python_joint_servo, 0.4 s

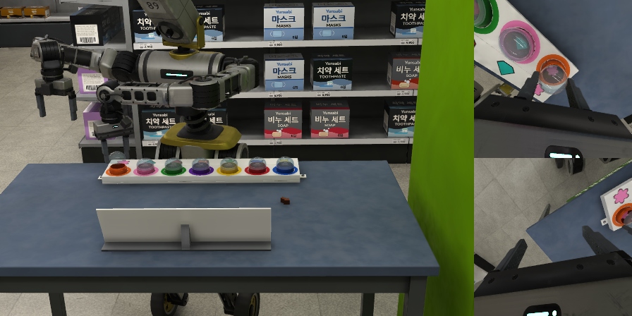R joints 142 77 -124 122 -72 99 -134, 331 -329 173, 0 0 -100, 4 100 0, 110. L joints 93 -3 -91 83 93 -90 -50, 390 -95 73, 0 1 -100, 70 -71 -1, 53. Torso joints 366. Base. Camera 1926 822 779, -88 -30 -38, -31 95 -2
right.servo_j([2.482, 1.343, -2.158, 2.127, -1.256, 1.732, -2.347])
right.gripper.move(0.110)
left.servo_j([1.619, -0.046, -1.585, 1.441, 1.624, -1.570, -0.877])
left.gripper.move(0.053)
torso.move(0.366)
base.move(0.000, 0.000, 0.000)

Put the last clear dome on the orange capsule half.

left.servo_j([1.609, -0.043, -1.591, 1.442, 1.614, -1.561, -0.878])
left.gripper.move(0.049)
